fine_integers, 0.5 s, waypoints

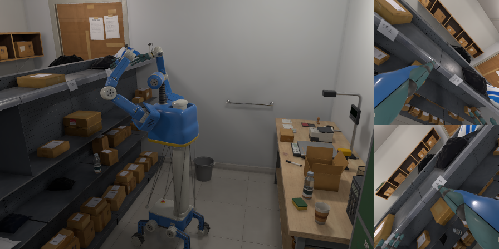R 363 -89 987, 33 92 -20, 83 -38 -40, 30, tips 56 104 74, 27 144 97, 4 153 102. L 362 71 989, 39 -90 -22, -80 -45 40, 30, tips 55 -104 74, 27 -144 97, 4 -153 102. Base. Camera -1140 1970 1249, 42 -85 -32, -90 -44 -1
36308,-8886,98711,-17517,-7507,-10502,2990,5563,10368,7394,2656,14369,9681,448,15347,10214,36197,7149,98882,18023,-6978,10907,2973,5521,-10371,7434,2685,-14369,9710,431,-15320,10237,0,0,0

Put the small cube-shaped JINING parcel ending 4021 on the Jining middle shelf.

36386,-8031,98742,-17542,-7522,-10493,2956,5577,10379,7463,2693,14300,9655,434,15274,10277,36292,8008,98807,17997,-6959,10905,2944,5592,-10362,7434,2604,-14359,9704,418,-15279,10264,-3,146,1
